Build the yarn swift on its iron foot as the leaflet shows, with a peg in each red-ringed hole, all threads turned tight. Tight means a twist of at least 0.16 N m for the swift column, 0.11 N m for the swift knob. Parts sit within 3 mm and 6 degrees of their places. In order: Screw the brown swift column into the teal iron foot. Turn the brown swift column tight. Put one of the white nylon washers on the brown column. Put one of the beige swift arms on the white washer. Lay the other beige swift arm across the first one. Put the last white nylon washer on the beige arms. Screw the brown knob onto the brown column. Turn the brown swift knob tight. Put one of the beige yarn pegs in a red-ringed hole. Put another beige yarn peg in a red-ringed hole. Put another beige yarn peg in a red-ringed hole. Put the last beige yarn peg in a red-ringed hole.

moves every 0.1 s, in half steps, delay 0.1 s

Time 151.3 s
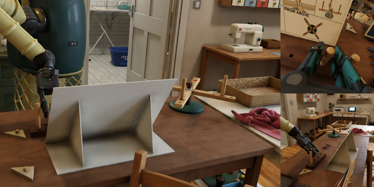C519 R427621521530564429408499460029e320503564

hold
hold
R502498501500500500471
hold
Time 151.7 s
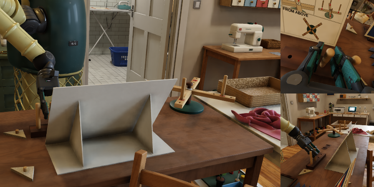C519 R427621520530564429408499460025e320503564

hold
hold
hold
hold
R500492503e501488506
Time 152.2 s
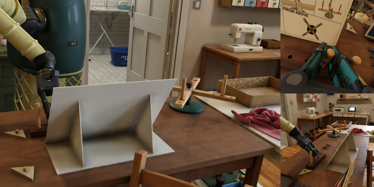C519 R427621520530564429408499460014e320503564

R500482503
R500466503
R506454505
R519452515
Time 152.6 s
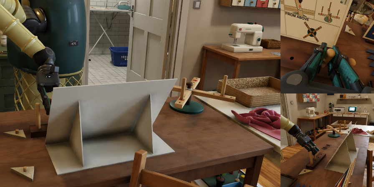C519 R427614521531564429409499460014e319498567

R536456528
R555468543500498500500
R571480555500494500500e570468504
R581488562500492500500
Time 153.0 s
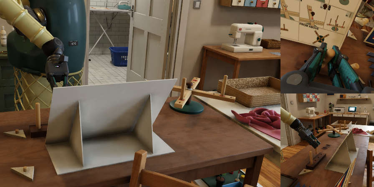C519 R436607528531564430409499459014e325492569

R584488565500492500500
R584488568500490500500
R583488566500486500500
R584488565500484500500e570482511
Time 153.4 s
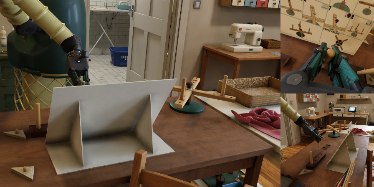C519 R455605542536564432412499453014e344487570

R584486565501482498500e570482514
R586486566501480498500
R584484568500476500500
R583486566500474500500
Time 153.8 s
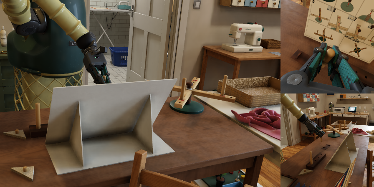C519 R476602559546564439421499439014e363482574

R584484565501472498500
R584484568501470498500e548490517
R583484566500470500500
R584482568500468500500
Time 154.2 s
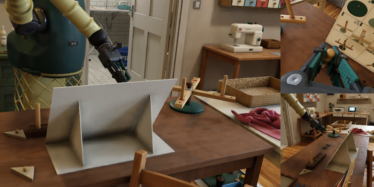C519 R494599573558564450435499424014e376480578

R583484566501468498500
R582484564501468498500
R584484565501468498500e550496521
R584486565500472500500
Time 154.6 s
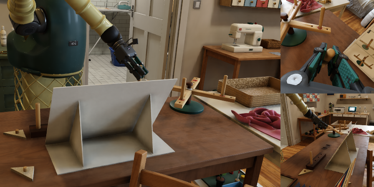C519 R513595588568564465455499411014e387479582

R583488566500474500500
R583492566501476498500
R582492564500478497500
R582494564498480499500e566504536
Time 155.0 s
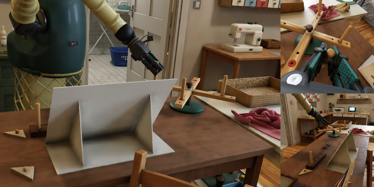C519 R529594601573564477470500405014e397479587

R584494565500482500500e570500544
R584496565501486498500e570504544
R584498565501488498500e570508547
R582500564498490499500e572510551
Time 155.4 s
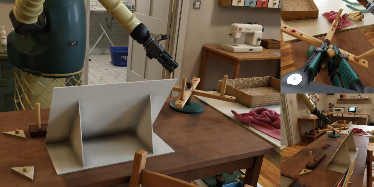C519 R550593618575564487483500401014e417480600

R581500562498492499500e570510554
R574502557e564512554
R563504549501496498500e555512550
R544500534e537508534
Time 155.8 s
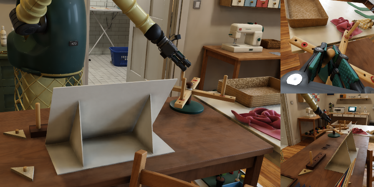C519 R565594630576564490487500401014e429481610

R525498517e521506519
R511498506e508504506
Re503504500
hold
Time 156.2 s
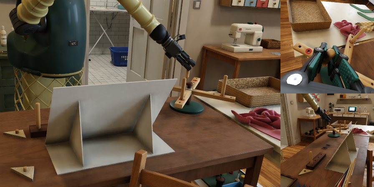C519 R570594634576564491488500401014e435482616

hold
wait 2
R500500497
hold
hold
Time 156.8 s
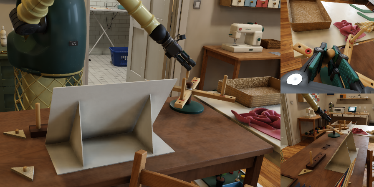C519 R570594633576564491488500401014e434483615

hold
R504500505
R508500509
R517500518
R525500527
